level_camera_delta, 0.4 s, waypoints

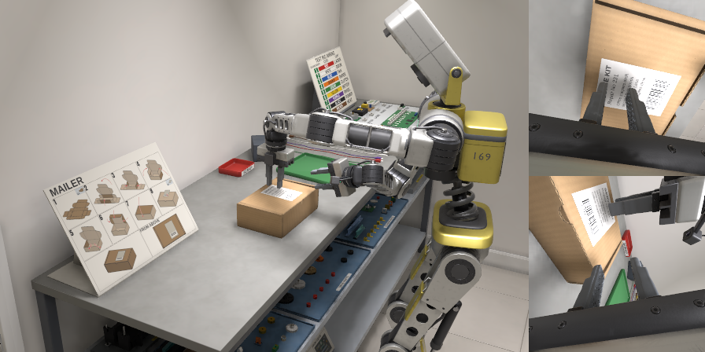R 169 721 1709, -72 32 62, -28 -95 16, 38. L 33 742 1730, -3 100 1, 86 3 -51, 28. Base. Camera 1699, 0 38 92, 100 0 0

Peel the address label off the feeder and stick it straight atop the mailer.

R510458604490501481522 L539511475500500499501 B500500500
